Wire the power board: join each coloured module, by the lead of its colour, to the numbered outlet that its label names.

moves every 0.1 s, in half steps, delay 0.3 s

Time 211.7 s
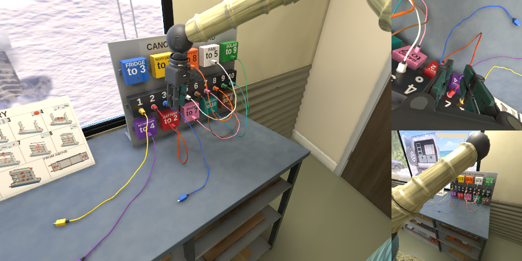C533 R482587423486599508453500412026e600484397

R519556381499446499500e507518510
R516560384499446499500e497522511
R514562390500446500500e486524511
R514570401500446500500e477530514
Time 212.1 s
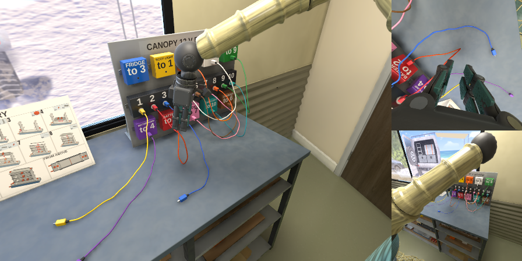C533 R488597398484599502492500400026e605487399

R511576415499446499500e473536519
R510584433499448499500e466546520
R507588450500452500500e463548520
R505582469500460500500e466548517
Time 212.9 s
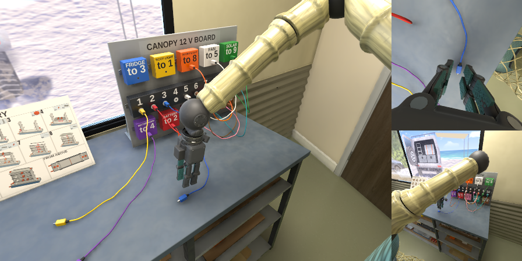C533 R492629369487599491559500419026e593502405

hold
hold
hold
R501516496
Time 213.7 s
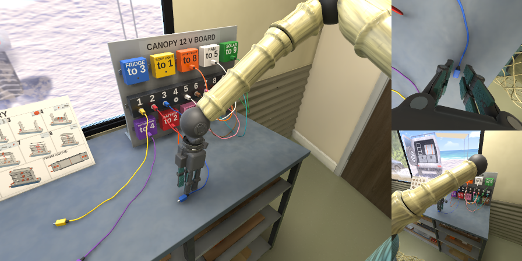C533 R493635368488599491561500421026e590504406

R501524499
R500512500
hold
R499504499500500500474
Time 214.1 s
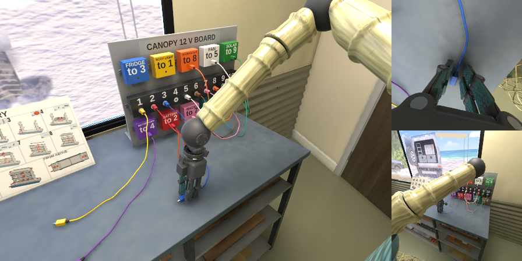C533 R493641367488599490561500421026e588508407

hold
hold
hold
R499502501
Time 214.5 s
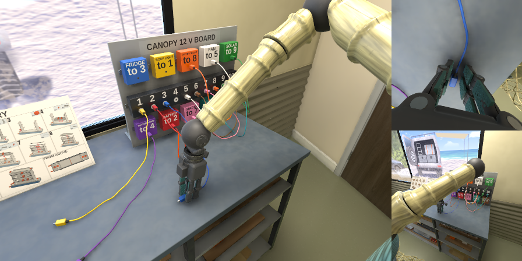C533 R493641367488599490561500421015e587508407

hold
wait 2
R499478501500508500500
R497450503500520500500
R496416501499530501500e535452487
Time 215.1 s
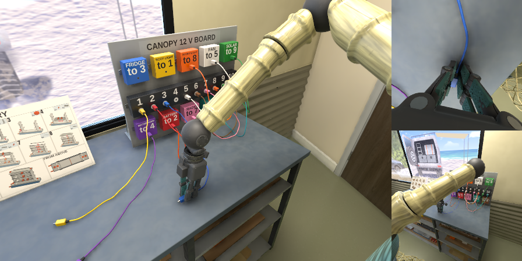C533 R493641367488599490561500421014e587508407

R496394504499538501500e545442483
R492382514500546500500e544436479
R486380520500550500500e538432473
R480382528499552499500e531436472
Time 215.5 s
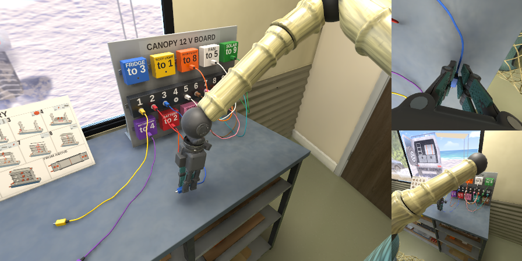C533 R492625368485599493543500410014e594499404

R476384538499552499500e524442470
R469390551500552500500e514446472
R462398561500552500500e501450473
R458408571500552500500e490458476
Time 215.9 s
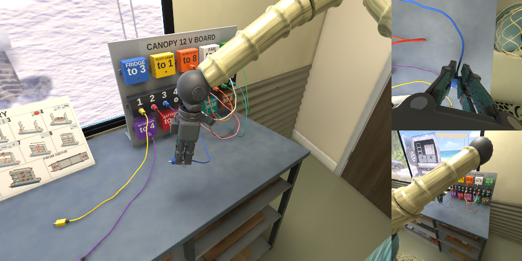C533 R489600374484599499506500400014e601485398

R452418579500550500500e479466479
R448426587500548500500e467470482
R447434591501546501500e457476483
R447442591501544501500e452480483
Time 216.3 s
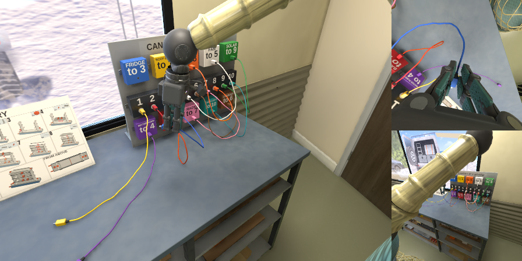C533 R480579389485599505468500405014e600476393

R448446589501544501500e445486485
R447454588503544500500e439492488
R448464584503540500500e435498489
R455478571501534501500e441504492
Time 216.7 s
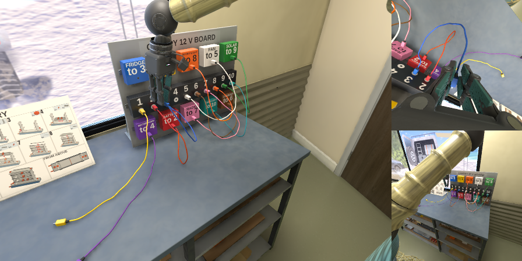C533 R468566409487599509438499422014e590472390

R464490554501526501500e452506495
R480500531503516500500e470506499
Re489502500
R500500500
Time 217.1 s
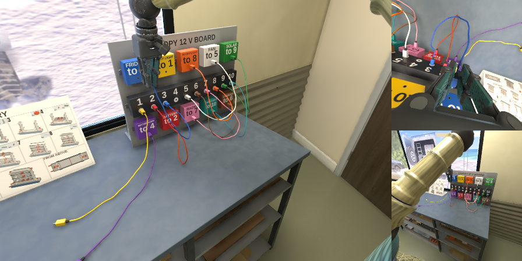C533 R458561424490599512420499440014e577473388

hold
hold
hold
hold
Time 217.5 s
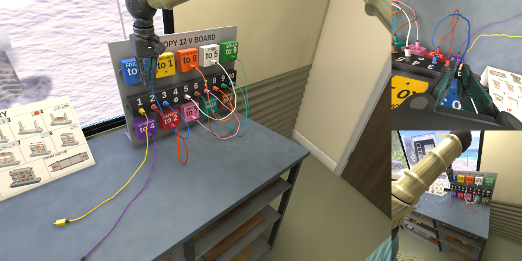C533 R457561426491599514418500442014e576473388

hold
R487502504
R473504510
R470506513
R476504516501500501500
R485500516
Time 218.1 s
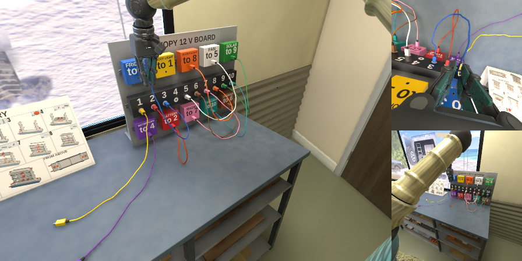C533 R456561427490599514418500442014e573474388

R489498514503500503500
R486500517
R483502523504500501500
R482504527506500503500
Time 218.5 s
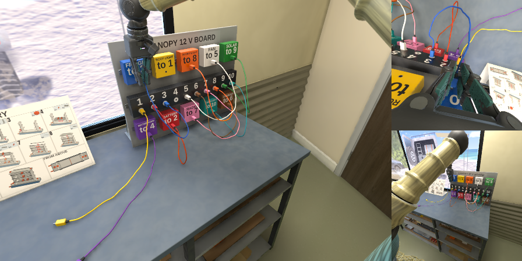C533 R451562429490599513418500442014e569476388

R479504530
R482504527506500506500
hold
hold
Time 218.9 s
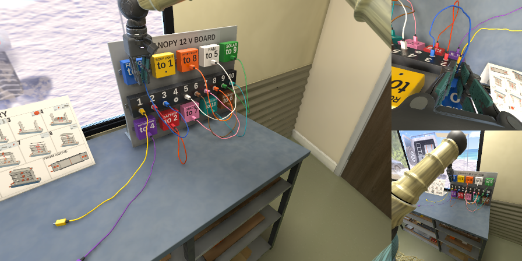C533 R450562431491599514418501442014e567477388

R492502511504500504500e509500503
R500500500501500501500e513496501
R503500497500500500500e508496500
hold
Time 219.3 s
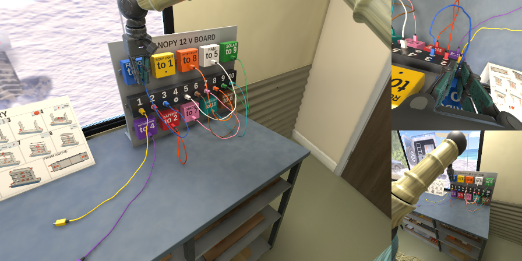C533 R450561431491599513418500442014e567477388

hold
R500500497500500500512
hold
R500498497
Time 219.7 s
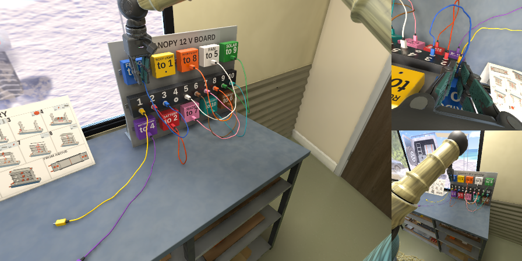C533 R450561431491599513418501442014e568477388

hold
hold
hold
R506478489500492500500
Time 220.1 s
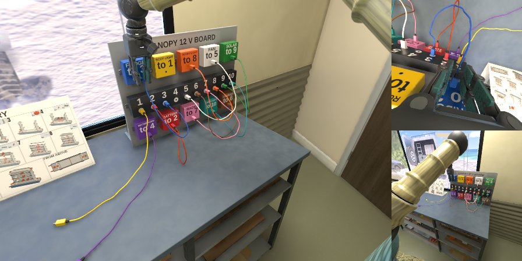C533 R451561431491599513418500442026e568477388

R517456474500482500500
R536450446500472500500e559472497
R553462421500464500500e582472500
R562480401500458500500e589476501
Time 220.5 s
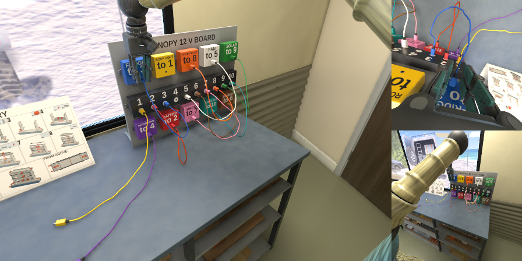C533 R452557428490599513422500437026e571474388

R560496391500454500500e583484501
R547514384499452499500e565494502
R530526378499450499500e541504507
R508544381499448499500e510512510
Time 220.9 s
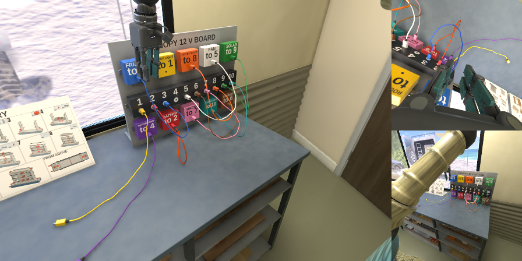C533 R464552409486599510444501417026e589469387

R487558386499448499500e480518511
R468572396499450499500e452526514
R454580404499454499500e431532513
R444584411499456499500e417536510
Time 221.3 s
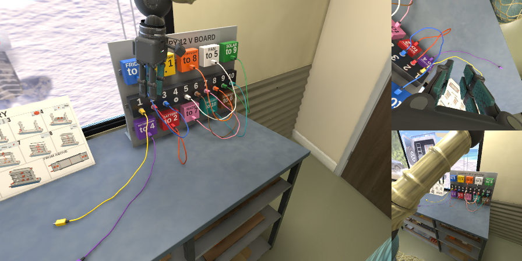C533 R467560384484599504479501402026e593470389

R440584415499458499500e410540509
R439584417500458500500e407544506
R439584417499458501500e405548502
R439584417499458501500e404552498
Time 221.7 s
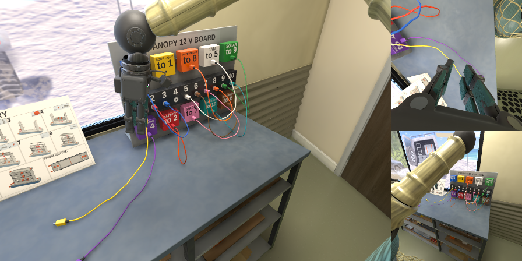C533 R457578364485599499512500401026e576477391

R439584417500458500500e402554493
R439584417500458500500e400560488
R439586417499460501500e404562484
R440586418500460503500e405566479
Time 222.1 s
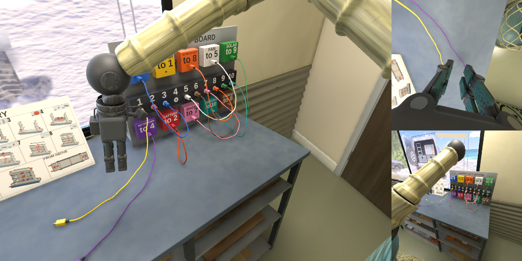C533 R444595347486599494542500409026e555488390

R443584421501458501500e407570475
R446586427501460501500e414570474
R450586434500462500500e421572472
R463578449500466500500e438568478
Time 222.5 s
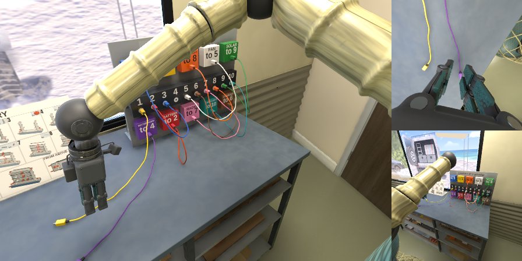C533 R432613329489599490568500427026e534501385

R474564466499474501500e456558485
R489538483500486503500e479532493
R497514494
hold
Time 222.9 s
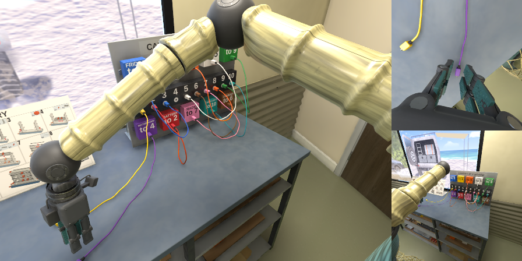C533 R424629318492599487584499446026e520515381

R500500500500500500500
hold
hold
hold
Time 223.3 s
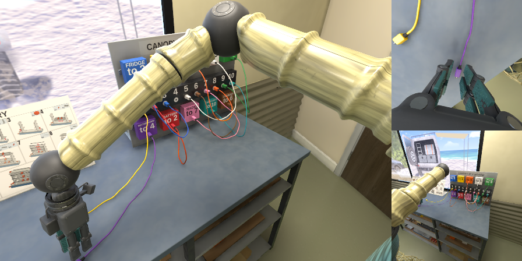C533 R423631318492599487585500447026e519517380

R504516496500496500500
R508534494500494500500
R508540494500494500500
R504534499
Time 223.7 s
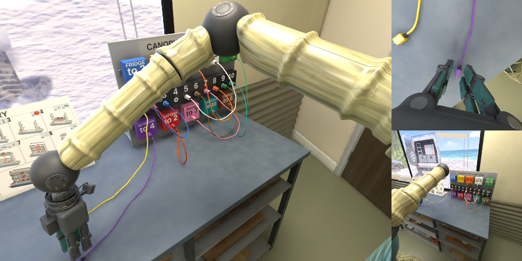C533 R424632317492599487586500448026e519517380

R503528500e496520501
R501524499e497520503
R500514500
R500504500
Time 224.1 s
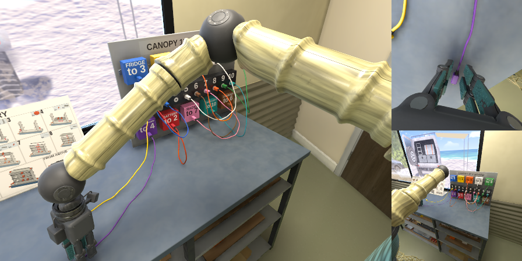C533 R425640317492599486587500451026e518522380

R500504500500500500474
hold
hold
hold
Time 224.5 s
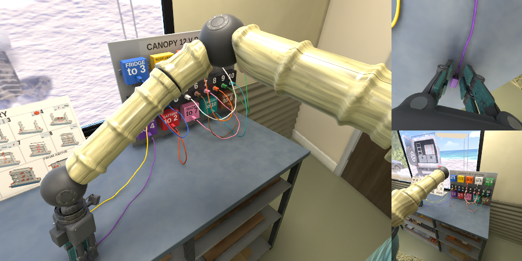C533 R425641317493599486587500451026e517523380

hold
hold
hold
hold
R500478500500510500500
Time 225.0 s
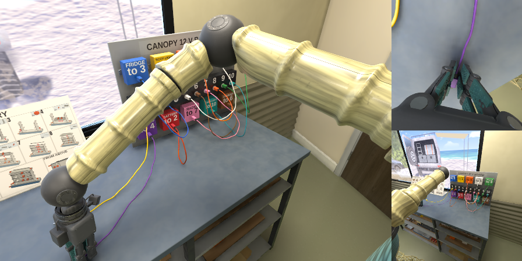C533 R425642317493599486587500451014e517523380

R504450504500520500500
R520424520500534500500e537434511
R540414539499544501500e558424521
R561426563499548501500e579422531
R575444580499548499500e594430536
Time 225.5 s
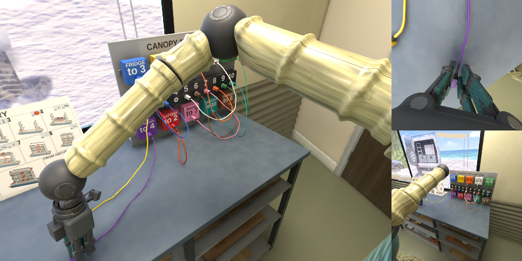C533 R427633319490599488579500438014e521514381

R582454584499548499500e599438536
R584454586499546499500e603442532
R584456589500546500500e603446526
R583458590500548500500e605450522
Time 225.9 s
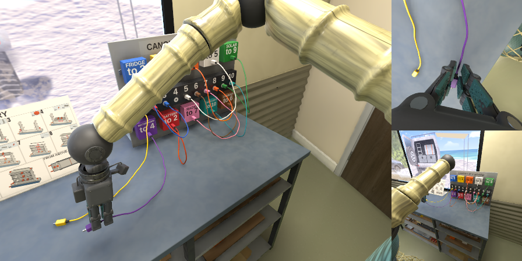C533 R442619334486599492552500414014e541499388

R581460591499548499500e603456518
R578462594499548499500e603462515
R575464597499548499500e602468511
R574466601501548499500e599474508
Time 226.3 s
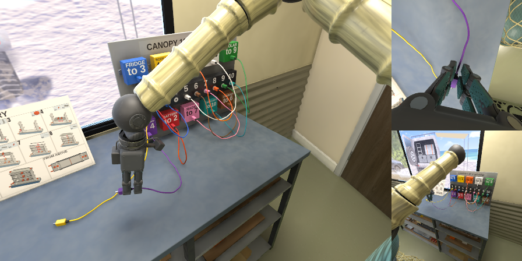C533 R459610354483598497519500402014e564488393

R571468604501548499500e595478504
R568468607501548499500e589482501
R564472609500548500500e582488500
R563474613500548500500e574492500
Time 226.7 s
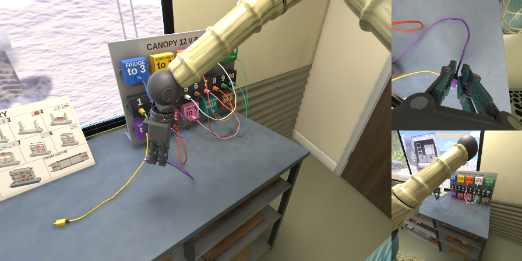C533 R475602375482598503483500401014e586482395

R561476614500546497500e566496498
R559476614501546499500e558498498
R549480613501544499500e544500498
R537484616501540499500e527504501
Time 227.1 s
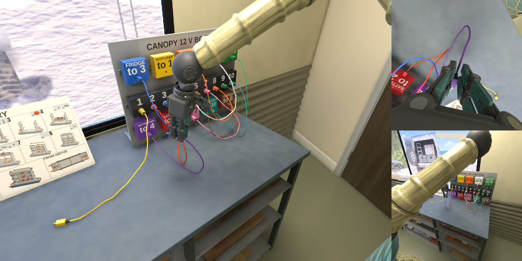C533 R489596399484598508450499414014e603481395

R522492614501536499500e506512506
R505496612501530499500e486514509
R488504606501520499500e468520513
R472508596503514500500e456524516
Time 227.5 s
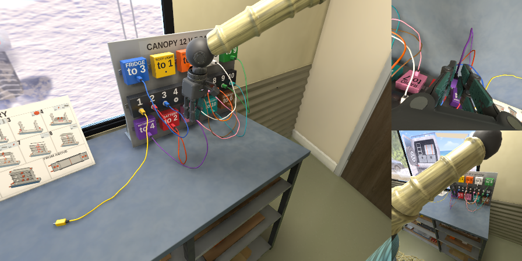C533 R497593423488598512426499433014e610482396

R466512579503508500500e452524514
R469510560503504500500e458522512
R479506533
hold
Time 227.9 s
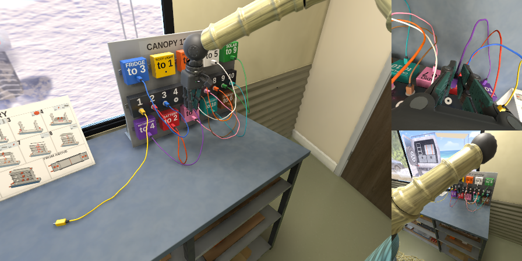C533 R492594444490599513419499442014e602487399

hold
R499498499
hold
hold
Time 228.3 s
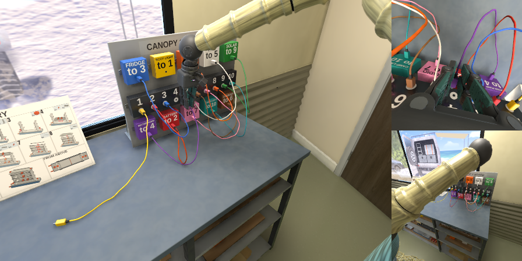C533 R490595448490598515418500442014e599489400

hold
hold
R487500504
R473502510
R469504514
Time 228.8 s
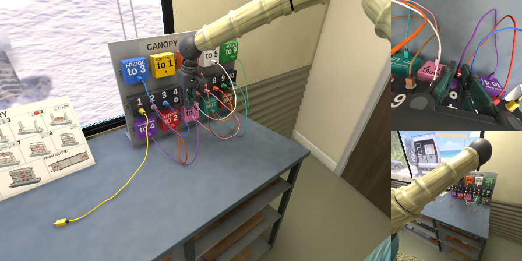C533 R490595448490598515418500442014e599489400

R473500516501500501500
R482498516
R487498513503500503500
R486500517
